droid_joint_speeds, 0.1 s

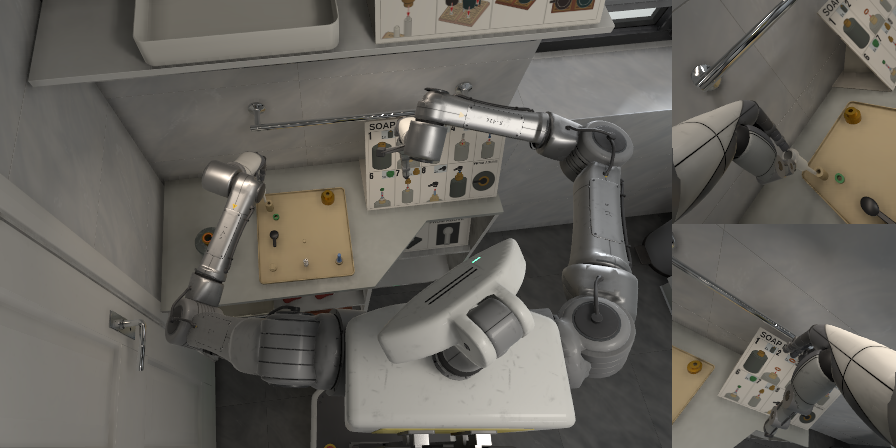R joints 76 35 -65 102 -133 89 -101, 605 8 361, 0 0 -100, 100 0 0, 104, tips 9 -10 133, 25 112 135, 7 113 135, -11 113 131. L joints 12 41 -10 105 42 -66 2, 619 389 191, 4 -1 -100, -94 34 -4, 7, tips 16 -33 134, 17 -64 135, 7 -48 72, -11 -45 64. Torso joints 916. Camera -58 169 1388, 41 0 -91, 0 -100 0

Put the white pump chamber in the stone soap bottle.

[0.00, 0.00, 0.00, 0.00, 0.00, 0.00, 0.00, 0.00, 0.000, 0.000, 0.000, 0.000, 0.000, 0.000, 0.000, 0.000, 0.000, 0.000, 0.000, 0.000, -0.26, 0.31, 0.36, 0.43, 0.25, -0.21, 0.16, 1.00, 0.000, 0.000, 0.000, 0.000, 0.000, 0.000, 0.000, 0.000, -0.009, 0.000, -0.005, -0.010, 0.000]
